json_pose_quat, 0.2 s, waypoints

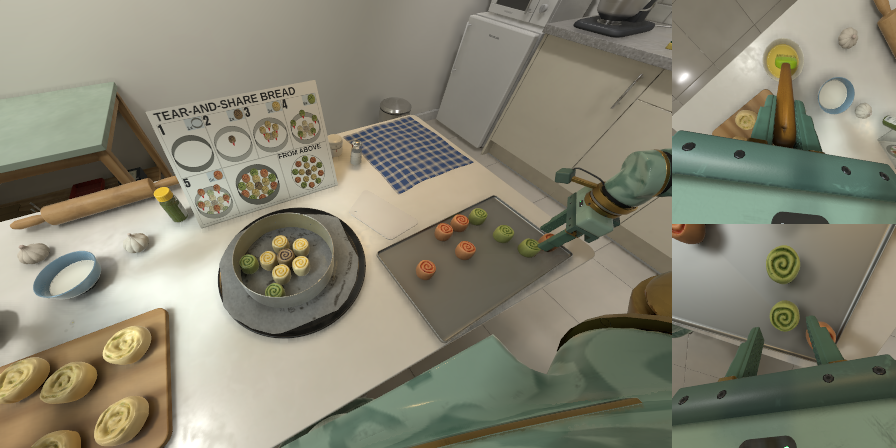R 274 -619 78, 15 11 -98, 57 -82 0, 51. L 513 556 300, 23 16 -96, 64 -77 2, 19. Base. Head -23 51. Camera 159 -30 549, 57 -25 -78, -40 -92 0
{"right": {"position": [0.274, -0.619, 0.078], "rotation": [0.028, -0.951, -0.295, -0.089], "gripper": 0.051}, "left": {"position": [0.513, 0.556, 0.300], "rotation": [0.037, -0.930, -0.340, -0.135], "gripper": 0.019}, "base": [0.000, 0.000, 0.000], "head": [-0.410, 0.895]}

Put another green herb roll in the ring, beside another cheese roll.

{"right": {"position": [0.276, -0.618, 0.071], "rotation": [0.027, -0.951, -0.296, -0.088]}, "left": {"gripper": 0.010}}
